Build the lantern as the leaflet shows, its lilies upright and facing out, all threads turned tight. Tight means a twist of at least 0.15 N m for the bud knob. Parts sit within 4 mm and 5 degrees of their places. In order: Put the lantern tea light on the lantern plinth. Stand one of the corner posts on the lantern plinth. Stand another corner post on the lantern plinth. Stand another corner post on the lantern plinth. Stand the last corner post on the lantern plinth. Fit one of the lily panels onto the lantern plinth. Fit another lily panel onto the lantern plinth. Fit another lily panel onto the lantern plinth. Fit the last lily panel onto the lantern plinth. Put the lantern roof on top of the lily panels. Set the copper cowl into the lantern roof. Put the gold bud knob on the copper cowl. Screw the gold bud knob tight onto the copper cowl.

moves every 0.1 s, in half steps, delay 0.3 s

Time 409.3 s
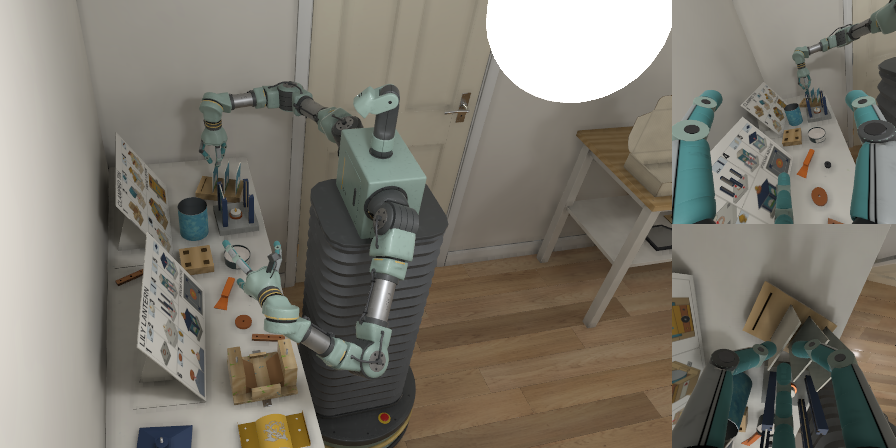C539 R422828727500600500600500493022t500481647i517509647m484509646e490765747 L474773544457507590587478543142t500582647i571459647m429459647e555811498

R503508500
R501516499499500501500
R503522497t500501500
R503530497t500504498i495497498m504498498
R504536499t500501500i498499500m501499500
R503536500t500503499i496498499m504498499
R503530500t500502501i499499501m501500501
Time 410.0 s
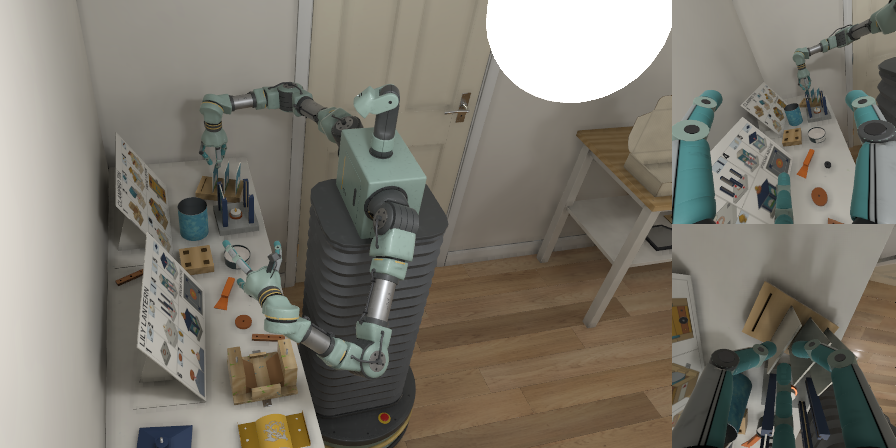C539 R422831727500600500600500493021t500481647i517509647m484509646e490766747 L474773544457507590587478543142t500582647i571459647m429459647e555811498

R501520499t500504501i497498501m503499501
R503512497t500504501i497498501m503498501
Rt500505500i496498500m504498500
Rt500506500i495497500m505497500
R503498500t500501500i495497500m505497500
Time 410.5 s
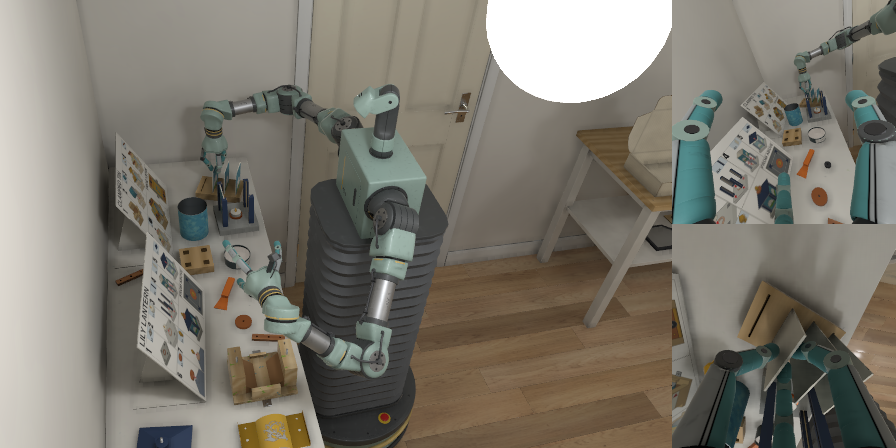C539 R422837727500600499600500493013t500486647i513507647m487508646e490768746 L474773544457507590587478543142t500582647i571459647m429459647e555811498

Rt500500499i495496499m500499499
Rt500505498i496497498m503497498
Rt500512495i492494494m508494495
Rt500516492i487491490m514491491
Rt500516492i485489489m515490490
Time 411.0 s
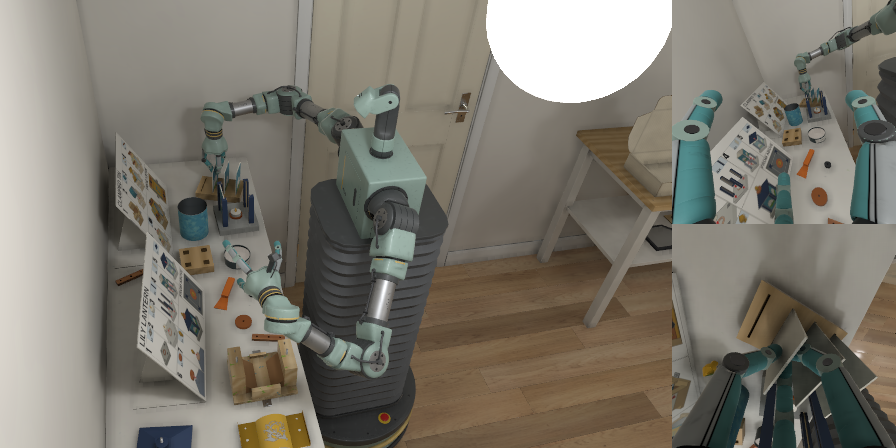C539 R422838727500600499600500493004t500489648i508505648m492505647e490769746 L474773544457507590587478543142t500582647i571459647m429459647e555811498

R503492500t500515492m514489490
R503472500t500514492
R504444499i487488489
R504404496500496500500
R507372490501486501500
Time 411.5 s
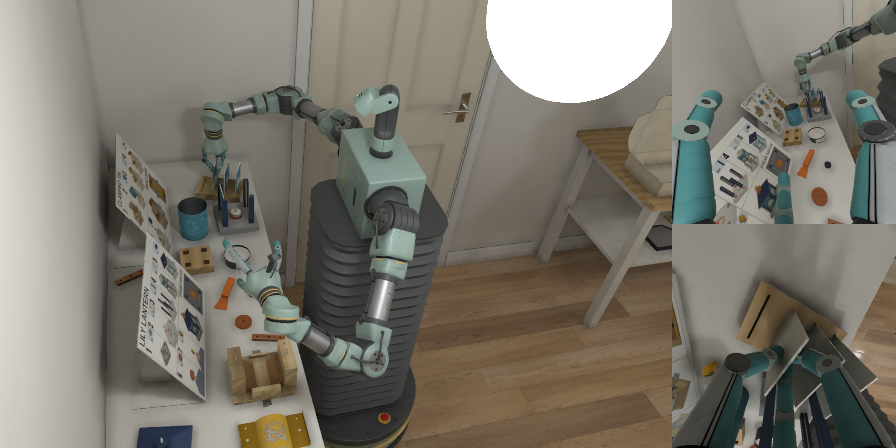C539 R422838727500600499600500493000t500492647i506505646m494505646e490769746 L474773544457507590587478543142t500582647i571459647m429459647e555811498

R515354481503466503500
R522354468507446507500
R531372457511424512500
R535392450515410516500i488488491m512489491
R540414446518402516500
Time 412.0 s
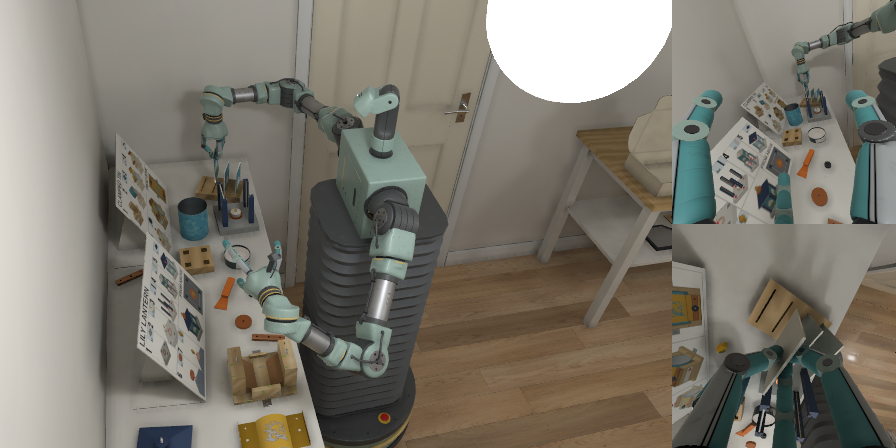C539 R423818726499600500600501503000t500491647i506505646m494505646e491763748 L474773544457507590587478543142t500582647i571459647m429459647e555811498

R540430443520396512500
R540444443517394503500
R538456442514392492500
R537466443510392482500
R535476441506394472500
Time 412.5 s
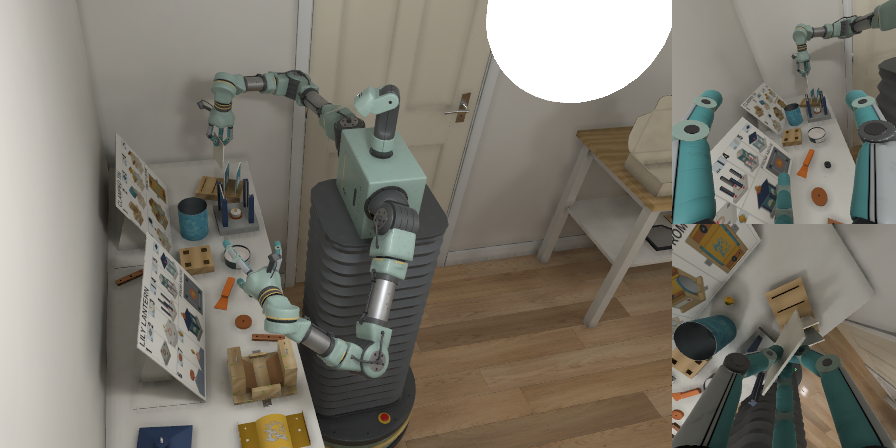C539 R429800716487599507579506560000t500491647i506505646m494505646e494756751 L474773544457507590587478543142t500582647i571459647m429459647e555811498

R535486444502394465500
R534496446497396462500m511488491
R532506450494404464500
R527516455492416472500
R522524465493438481500i485490489m514491490
